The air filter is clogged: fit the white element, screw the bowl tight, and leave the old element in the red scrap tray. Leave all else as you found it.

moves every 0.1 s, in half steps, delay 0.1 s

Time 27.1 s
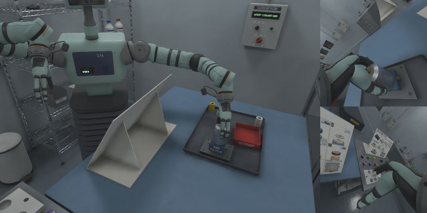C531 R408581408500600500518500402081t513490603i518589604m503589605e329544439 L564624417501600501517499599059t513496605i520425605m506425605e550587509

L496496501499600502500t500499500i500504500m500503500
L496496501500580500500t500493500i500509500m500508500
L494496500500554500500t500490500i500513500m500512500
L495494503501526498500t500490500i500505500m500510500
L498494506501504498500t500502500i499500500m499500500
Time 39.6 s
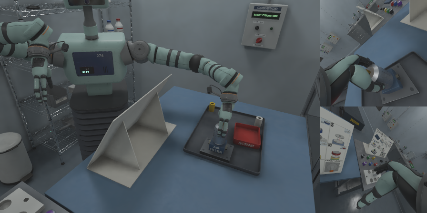C531 R408581408500600501518501402081t513490603i518589604m503589605e328544439 L563623416500600501501499600043t513488605i521433606m506432605e551583511

L497496503498396499500
L497496503500396500500
L499496504500396500500
L499496504498396499500
L497496503499396498500
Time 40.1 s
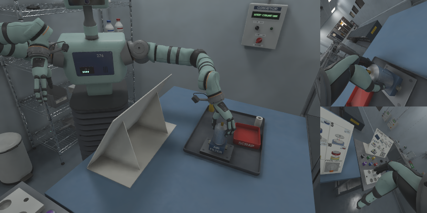C531 R408581408500600501518501402081t513490603i518589604m503589605e329544439 L563623416499600500417499556043t514489605i521433606m506433606e550580505

L497496503501396498500
L499496504502396499500
L497496503502408499500t500490499i499506499m499506499
L497496503501432498500t500499500i500499500m500499500
L497496503501460498500t499500500i500498500m500498500
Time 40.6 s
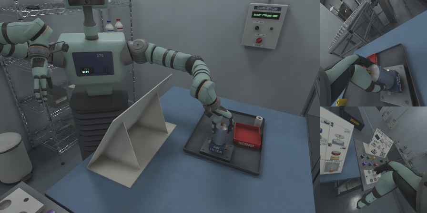C531 R408581408500600501518501402081t513490603i518589604m503589605e329544439 L564623416499600500404499473044t515490605i521433606m506433606e542581486

L497496503501484498500t500501500i500498500m500498500
Lt500501500i500498500m500498500
Lt500502500i500497500m500497500
Lt500506500i500493500m500493500
Lt499505500m500494500
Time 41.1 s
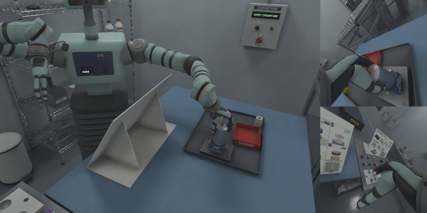C531 R408581408500600500518500402081t513490603i518589604m503589605e329544439 L563623416500600500406500467052t514493605i521428606m506428606e541581484

Li499497500
L499496504500510500500m500499500
L499496504500528500500
L497496503500554500500
L498496501499582502500
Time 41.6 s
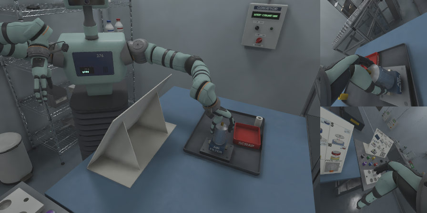C531 R408581408500600501518501402081t513490603i518589604m503589605e329544439 L563623416500600500401500488059t513497605i520425606m506425606e544582489

L499496502499598502500
L499496504498602499500
L497496503498604499500
L498496501500604500500
L499496502499604502500
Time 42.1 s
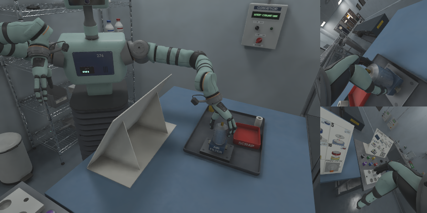C531 R408581408500600500518500402081t513490603i518589604m503589605e329544439 L563623417501600501434499575059t513497605i520425606m506425606e551580509

L499494502498604501500
L499494502498602501500
L499496502499602502500
L500496500499604502500
L498496499499604502500
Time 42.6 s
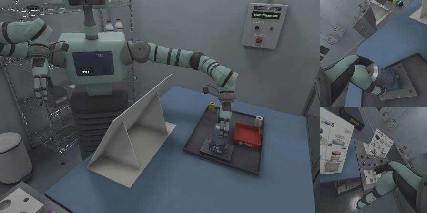C531 R408581408500600500518500402081t513490603i518589604m503589605e329544439 L564623417501600501526499596059t513497605i520425606m506425606e550585507

L496496501498590501500t499497500i500504500m500506500
L494494500499568502500t499491500i500509500m500511500
L493494502500540500500t499491500i500510500m500512500
L495496503501516498500t500491500i500510500m500500499
L498496506502492499500t500502499i500500499m500502499
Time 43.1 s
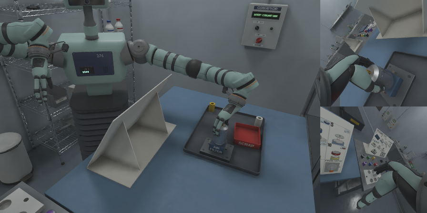C531 R408581408500600501518501402081t513490603i518589604m503589605e329544439 L563623416500600499572501569045t512490605i520432606m506432606e545587493

L498496506502472501500t501495499i500502499m500505498
L499496504500448500500t501488498i499506499m499510498
L501496504500422500500t502483498i499509499m499512498
L499496504500408500500
L499496504500406500500t501483497i499512498m500514497
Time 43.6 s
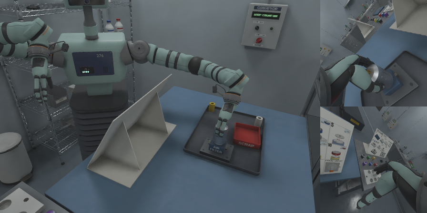C531 R408581408500600501518501402081t513490603i518589604m503589605e328544439 L563623416500600501524499597043t513488604i521432605m505432605e550585508

L499496504498406499500t500483497
L499496504498404499500
L499496504498404499500i498511499
L499496504500404500500
L498496506500404500500
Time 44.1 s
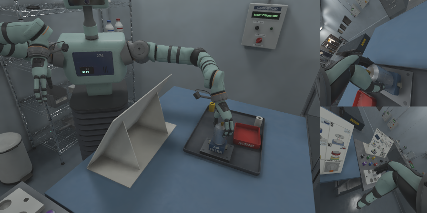C531 R408581408500600501518501402081t513490603i518589604m503589605e329544439 L563623416500600501439499579043t513488604i521433605m505433605e551578510

L499496504498404499500
L499496504499404498500
L497496503501404498500
L496496501501416498500
L496494501501436498500
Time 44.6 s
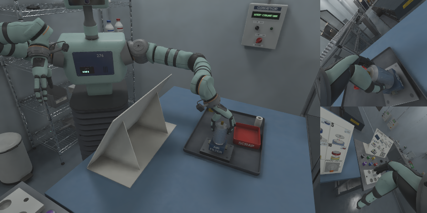C531 R408581408500600500518500402081t513490603i518589604m503589605e329544439 L564623417499600500400499504043t514489604i520434605m505434605e546581493

L498492501501460498500t499481497m500511498
L497490503501482498500
L497488503
hold
hold
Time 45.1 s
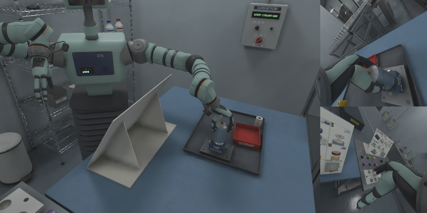C531 R408581408500600500518500402081t513490603i518589604m503589605e329544439 L563622417500600500401500486043t512489604i520434605m505434606e544580489

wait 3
L497494503
hold
hold
L498474501500508500500
L498452501500516500500
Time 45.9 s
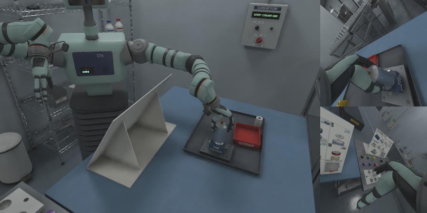C531 R408581408500600500518501402081t513490603i518589604m503589605e329544439 L563621417500600500401500487043t512489604i520434605m505434606e544580489

L499438504500520500500
L498434508500520500500
L499444523500520500500
L500464542500520500500
L503492566500518500500
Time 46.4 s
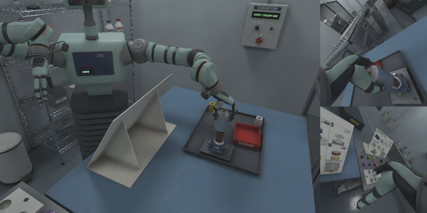C531 R408581408500600501518501402081t513490603i518589604m503589605e329544439 L564607420500600500400500506043t512490604i520434605m505434606e548573498

L506518585499518502500
L504542585499520502500
L504564572502520501500
L503580553502520501500t502481497m500512497
L499586537500518500500
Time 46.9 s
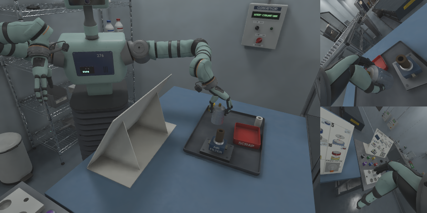C531 R408581409500600500518500402081t513490603i518589604m503589605e329544439 L565616438501600500403501523043t512490604i520434605m505434606e551567518

L499578523500518500500
L498562512501520502500
L498542508499520502500
L498524506498518499500t501485498i499507499m500509498
L497508503t500495500i499502500m500503500
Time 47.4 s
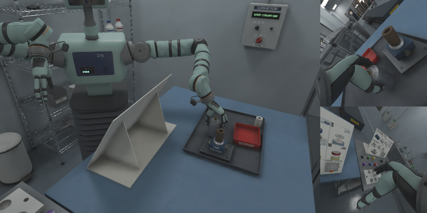C531 R408581408500600501518501402081t513490603i518589604m503589605e329544439 L565637443500600500409500542043t513490604i520434605m505434606e552568525

L498498501500502500500t500501500i500499500m500499500
Lt500501500i500499500
L499498502500502500500t500501500i500498500m500498500
Lt500502500i500498500m500498500
Lt500505500i500494500m500494500
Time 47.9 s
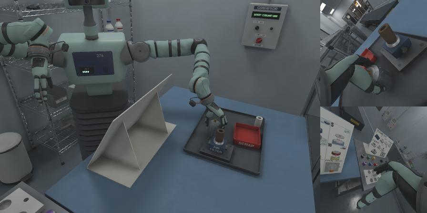C531 R408581408500600501518501402081t513490603i518589604m503589605e329544439 L565638443500600500411500545048t513492605i520432606m505432606e552568525

Lt499507500i500493500m500493500
Lt500504500
L498492501t500501500m500497499
L498474501t500499500m500499499
L498454501
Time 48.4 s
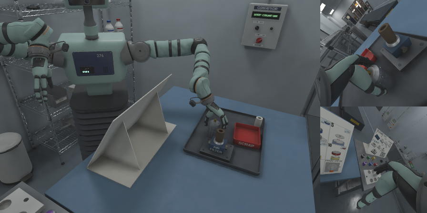C531 R408581408500600501518501402081t513490603i518589604m503589605e329544439 L565637443500600500411500545060t513498605i520425606m505425605e552567525

L497438503t500499500
L498430501t500498500i500501500m500501500
L497428491t500495500i499502500m500503500
L496432478t500498500i500501500m500502500
L495442448t500497500i500501500m500502500
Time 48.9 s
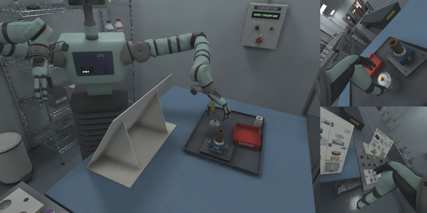C531 R408581408500600500518500402081t513490603i518589604m503589605e329544439 L565620442500600500411500545055t513494605i520426606m505426605e551561526

L492454421t500492500i500504500m500504500
L492472408t500498500m500503500
L491488412t500495500m500503500
L490504434t499500500
L492514462t500497500i500502500m500502500
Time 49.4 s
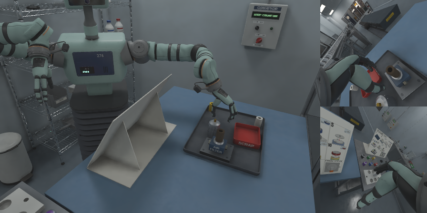C531 R408581408500600501518501402081t513490603i518589604m503589605e329544439 L564612420499600501411499545046t513489605i520430606m505430605e550576505

L496510484t501490499i500506500m500505500
Lt500498500i500501500m500501500
Lt500503500
Li500498500
hold
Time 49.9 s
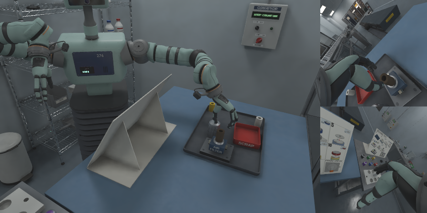C531 R408581408500600500518500402081t513490603i518589604m503589605e329544439 L563615417500600500411500545042t513487605i520432606m505432605e549578502

hold
hold
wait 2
L498508501t500497500i500501500m500501500
L496522501t500493500i500503500m500503500
L496534501t500499500i500501500m500501500
